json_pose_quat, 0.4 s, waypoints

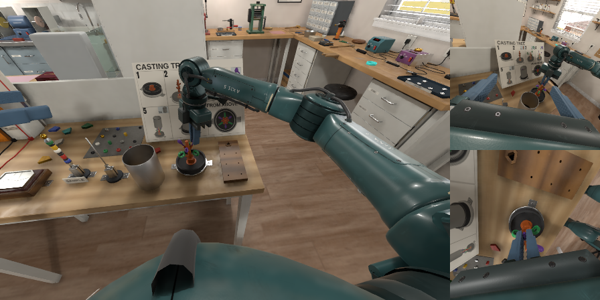R 534 -8 109, -5 13 -99, -91 -42 -1, 8. L 452 277 313, 70 -65 -29, -68 -74 2, 110. Base. Camera 109 -17 462, 70 -15 -70, -21 -98 0
{"right": {"position": [0.534, -0.008, 0.109], "rotation": [0.041, -0.840, 0.539, 0.057], "gripper": 0.008}, "left": {"position": [0.452, 0.277, 0.313], "rotation": [0.225, 0.750, -0.286, 0.553], "gripper": 0.110}, "base": [0.000, 0.000, 0.000]}

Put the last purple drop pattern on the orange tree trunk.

{"right": {"position": [0.533, -0.008, 0.108], "rotation": [0.041, -0.842, 0.535, 0.057], "gripper": 0.019}}
